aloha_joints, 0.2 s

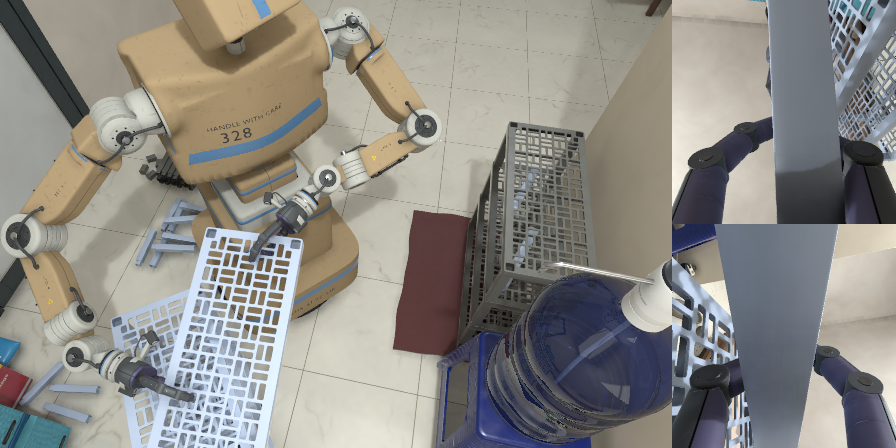R joints 18 63 -29 79 3 39 71, 535 -410 678, 80 59 -4, 16 -15 98, 0, tips 0 -1 142, 0 14 148. L joints 70 15 -94 110 4 -25 67, 370 -166 743, 28 -94 -18, -16 14 -98, 0, tips 0 6 144, 0 -8 145. Torso joints 233. Camera 872 -267 1588, -47 29 -83, 54 84 -1
[1.226, 0.257, -1.643, 1.925, 0.062, -0.440, 1.174, 0.00, 0.000, 0.006, 0.144, 0.000, -0.008, 0.145, 0.306, 1.097, -0.514, 1.374, 0.048, 0.675, 1.240, 0.00, 0.000, -0.001, 0.142, 0.000, 0.014, 0.148, 0.233]

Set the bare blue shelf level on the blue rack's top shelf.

[1.228, 0.259, -1.643, 1.927, 0.059, -0.435, 1.175, 0.00, 0.000, -0.018, 0.129, 0.000, 0.034, 0.109, 0.306, 1.098, -0.514, 1.375, 0.047, 0.671, 1.241, 0.00, 0.000, -0.002, 0.142, 0.000, 0.015, 0.148, 0.233]
